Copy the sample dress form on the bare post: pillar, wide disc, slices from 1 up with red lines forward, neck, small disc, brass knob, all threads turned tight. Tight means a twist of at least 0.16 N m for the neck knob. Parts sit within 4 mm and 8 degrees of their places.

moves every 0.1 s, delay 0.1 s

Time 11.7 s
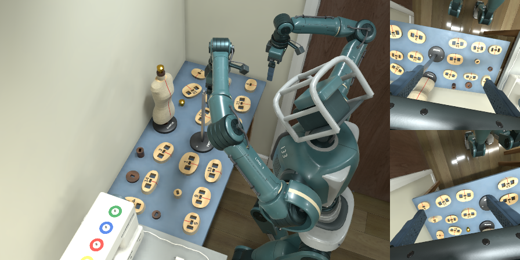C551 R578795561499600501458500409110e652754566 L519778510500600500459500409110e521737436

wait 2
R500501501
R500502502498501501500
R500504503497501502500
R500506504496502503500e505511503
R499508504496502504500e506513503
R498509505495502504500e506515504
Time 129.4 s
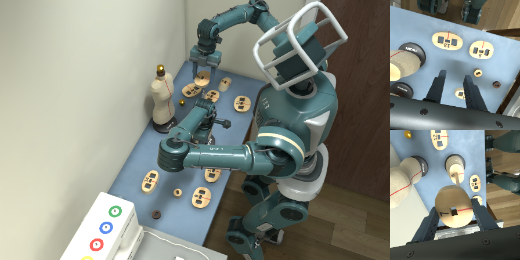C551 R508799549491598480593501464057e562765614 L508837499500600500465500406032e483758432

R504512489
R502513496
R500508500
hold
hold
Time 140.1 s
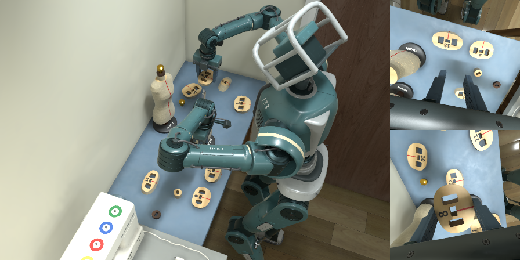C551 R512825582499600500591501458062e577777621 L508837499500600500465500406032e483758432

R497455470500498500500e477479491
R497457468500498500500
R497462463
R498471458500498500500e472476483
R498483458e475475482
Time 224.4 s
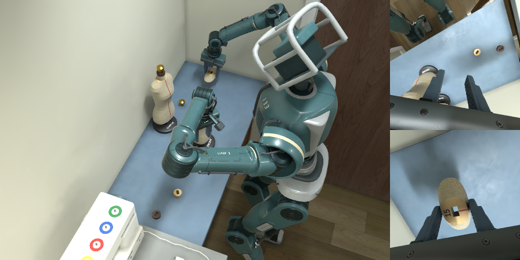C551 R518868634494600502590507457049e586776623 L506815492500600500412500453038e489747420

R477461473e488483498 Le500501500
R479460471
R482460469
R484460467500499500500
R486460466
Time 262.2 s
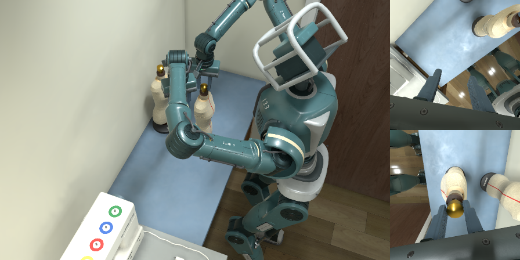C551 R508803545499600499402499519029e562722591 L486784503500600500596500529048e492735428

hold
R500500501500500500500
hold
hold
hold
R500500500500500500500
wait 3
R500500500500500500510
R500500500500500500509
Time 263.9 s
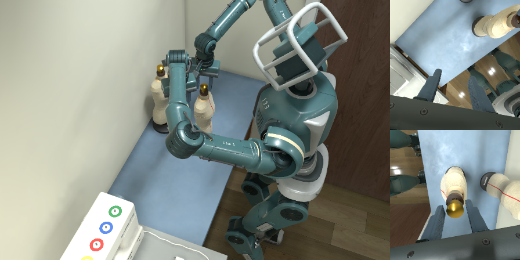C551 R508803545499600499401499516038e562722591 L486784503500600500596500529048e492735428

R499500502500454500500e498513512
R499500501500446500500
R500500499500444500500e497514510
R500500499500444500500
R500500500500443500500
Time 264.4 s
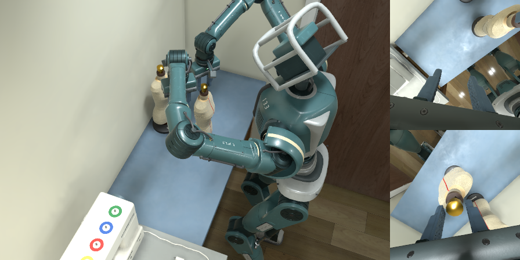C551 R508803546499600499420498439038e560729597 L486785503501600500596499529048e492735428

R500500500500443500500e497514509
R500501500500443500500
R500500499500444501500e497511506
R500500500500444500500
R500500500500443500500
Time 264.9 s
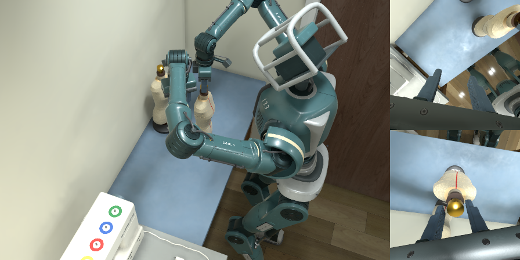C551 R508803546498600498510499400038e558736601 L486784503500600500596500529048e492735428

R500501500500443500500e496512504
R500500500500443500500
R500500499500443500500
R500500499500443500500e497510503
R500500500500443501500
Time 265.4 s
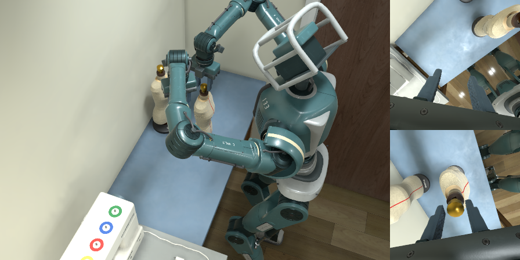C551 R508803545499600498590500456038e556743604 L486784503500600500596500529048e492735428

R500500500500443501500
R500500500500444500500e497509502
R500500500501444500500
R500500499500443500500e497507501
R500500500500443500500
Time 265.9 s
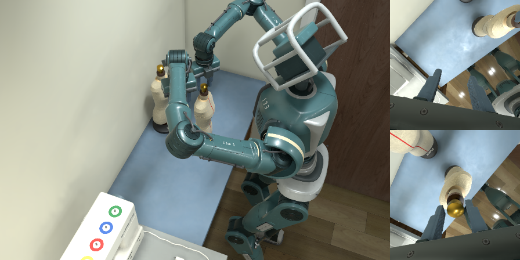C551 R508803546500600498585501553038e555748605 L486784503501600500596499529048e492735428

R500500500500443501500
R500500500500443501500e498508501
R500500500500443500500
R500500500500450500500
R500501500500462500500e499504501
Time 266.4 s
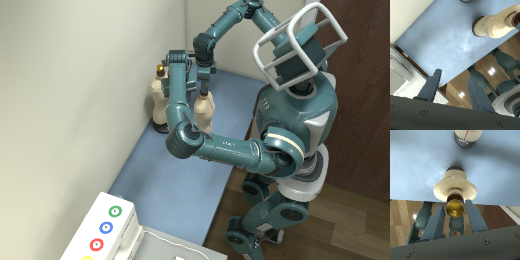C551 R508803546500600499498501600038e553752606 L486785503501600500596499529048e492735428

R500502500500476500500
R500504500
R500504500500497500500
R500503500
hold
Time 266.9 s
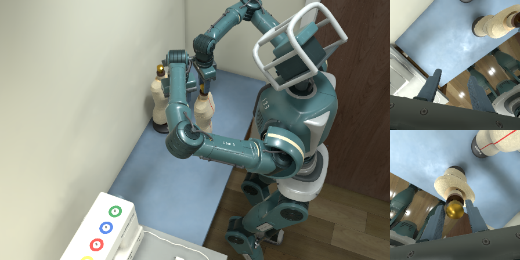C551 R508804546500600499461501592038e553754606 L486785503500600500596500529048e492735428

R500500500500501500487
hold
hold
hold
hold
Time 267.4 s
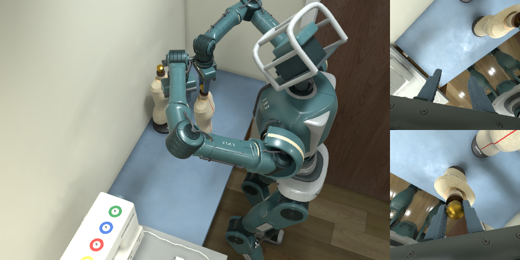C551 R508804546500600499461501592029e553754606 L486784503501600500596499529048e492735428

R500500500500507500500
R500500500500518500500
R500500500500533500500
R500500500500546500500e503492500
R500500500500554500500
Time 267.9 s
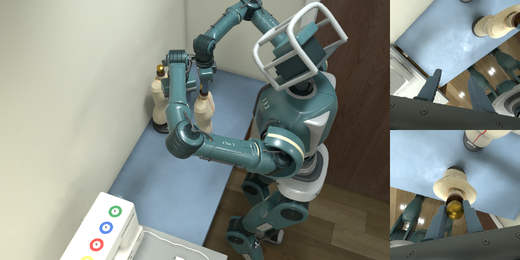C551 R508804546500600499493501600029e553754606 L486784503501600500596500529048e492735428

R500500500500557500500
R500500500500556500500e503491499
R500500500500556500500
R500500500500557500500e503490498
R500500500500557500500
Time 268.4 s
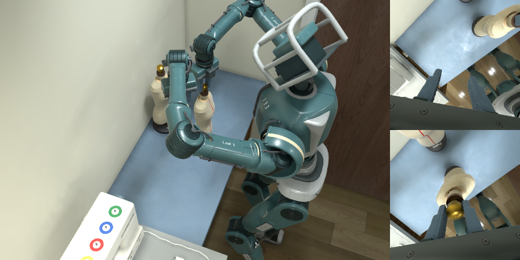C551 R508804546499600499581501559029e554749605 L486785503500600500596500529048e492735428

R500500500500548500500
R500500499500533500500e502493499
R500500499500523500500
R499500499499519500500
R499500500499518500500
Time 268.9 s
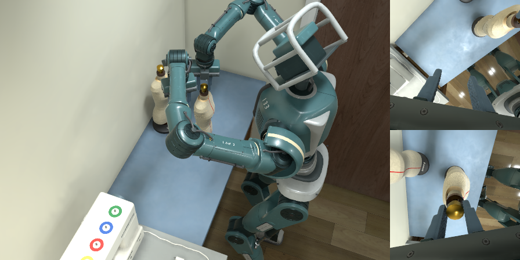C551 R509804546499600499600501495029e556746605 L486784503500600500596500529048e492735428

R499500500500519500500
R499500500500528500500e502493498
R499500500500543500500
R499500500500553500500e503488496
R499499500499557500500
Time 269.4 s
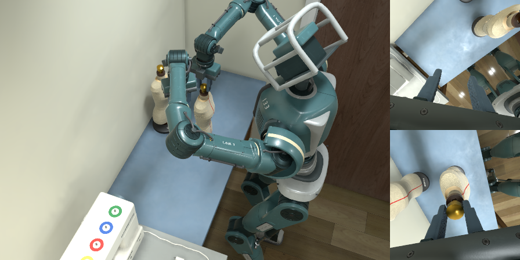C551 R509804546499600499583500444029e556743604 L486784503500600500596500529048e492735428

R499499500499557500500
R499499500500557500500e503487495
R499499500500557500500
R499499501499557500500e504485493
R499499501499557500500
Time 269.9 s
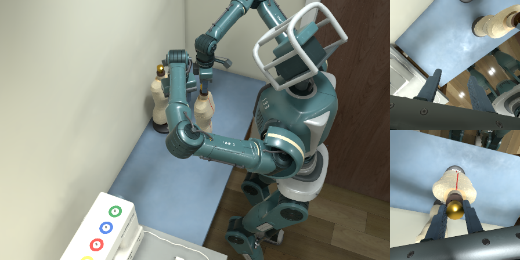C551 R509805545498600499496499400029e558737602 L486784503500600500596500529048e492735428

R499499501500557500500
R499499501500548500500e503488493
R499499502500533500500
R499499502500523500500
R499499502500520500500
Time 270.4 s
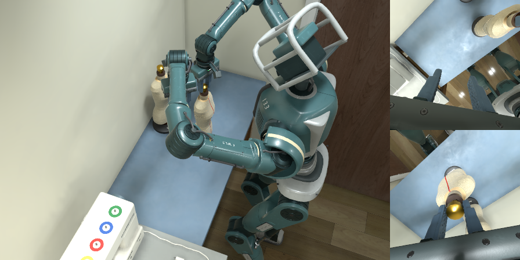C551 R509805545499600499425498434029e559731598 L486785503501600500596499529048e492735428

R499499502500519500500
R499499502500518500500
R499499502500528500500e503490494
R499499502500543500500
R499499502501546500500
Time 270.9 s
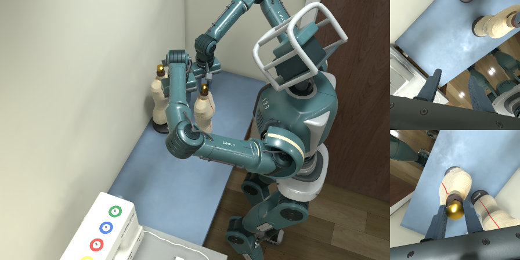C551 R509805545499600499404499471029e560728597 L486784503500600500596500529048e492735428

R499499503501538500500
R499499503500524500500e503491493
R499499503500511500500
hold
R500499503501500500500
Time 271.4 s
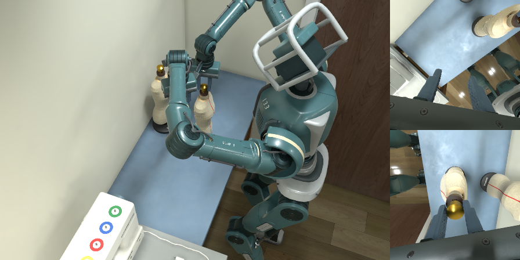C551 R508805545499600499402499519029e561723593 L486784503500600500596499529048e492735428

hold
R500500500500500500500
hold
hold
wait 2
R500500501500500500510
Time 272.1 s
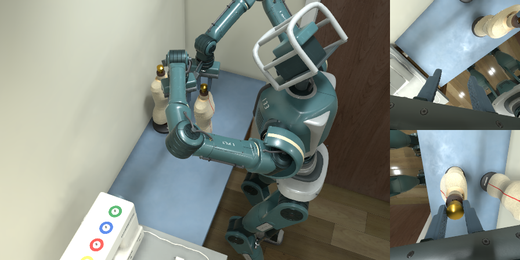C551 R508805545499600499402499519029e561723593 L486784503500600500596500529048e492735428

R500500501500500500509
hold
hold
R500500500500494500500
R500499501501483500500
